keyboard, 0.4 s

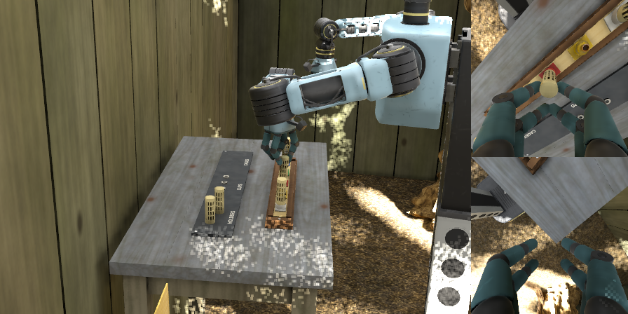R 290 556 2069, 0 100 0, -66 0 75, 34, tips 18 -25 131, 19 25 131, -19 25 131, -19 -26 131. L 130 635 1714, 1 100 1, -74 1 -67, 18, tips 19 16 130, 19 -18 131, -19 -6 127, -19 6 127. Base. Camera 734, 0 35 94, 100 -1 0

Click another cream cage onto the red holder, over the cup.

L> r1 x15 thumb 0 3 2 index 0 -5 2 middle 0 -4 2 ring 0 6 3
